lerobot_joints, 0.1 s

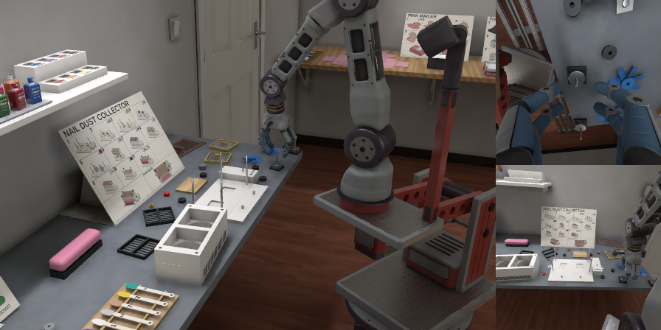R joints 69 6 138 -16 37 10, 395 -330 847, -16 -7 -99, 41 -91 0, 49, tips 18 -32 147, 18 32 146, -18 32 146, -18 -32 146. Torso joints 276. Base. Camera 1489 954 1530, -55 -73 -40, -80 60 0
{"j1.pos": 69.4, "j2.pos": 5.5, "j3.pos": 138.3, "j4.pos": -16.4, "j5.pos": 36.8, "j6.pos": 9.5, "grip.pos": 39, "thumb_x.pos": 18.4, "thumb_y.pos": -32.5, "thumb_z.pos": 147.0, "index_x.pos": 18.4, "index_y.pos": 32.3, "index_z.pos": 146.1, "middle_x.pos": -18.4, "middle_y.pos": 32.3, "middle_z.pos": 146.1, "ring_x.pos": -18.4, "ring_y.pos": -32.2, "ring_z.pos": 146.3, "t1.pos": 275.6, "forward.pos": 0.0, "left.pos": 0.0, "turn_left.pos": 0.0}

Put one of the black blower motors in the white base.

{"j1.pos": 69.7, "j2.pos": 6.3, "j3.pos": 138.9, "j4.pos": -16.9, "j5.pos": 35.5, "j6.pos": 9.9, "grip.pos": 39, "thumb_x.pos": 18.4, "thumb_y.pos": -32.4, "thumb_z.pos": 147.1, "index_x.pos": 18.4, "index_y.pos": 31.7, "index_z.pos": 146.1, "middle_x.pos": -18.4, "middle_y.pos": 31.7, "middle_z.pos": 146.1, "ring_x.pos": -18.4, "ring_y.pos": -31.7, "ring_z.pos": 146.1, "t1.pos": 275.7, "forward.pos": 0.0, "left.pos": 0.0, "turn_left.pos": 0.0}
